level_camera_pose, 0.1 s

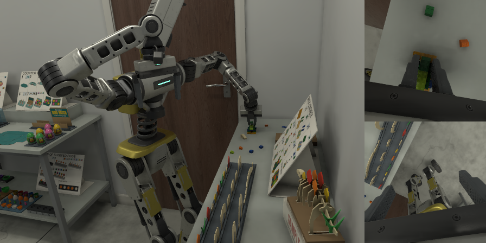R -91 232 847, 0 100 0, -90 0 -44, 110. L 331 606 1541, 13 88 45, 96 0 -28, 21. Base. Camera 651, -3 34 94, 100 10 0
R477558462500600500410500456110 L583652635513588545596500472021 B500500500

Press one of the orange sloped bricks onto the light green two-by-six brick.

L582647634511589544597500476029
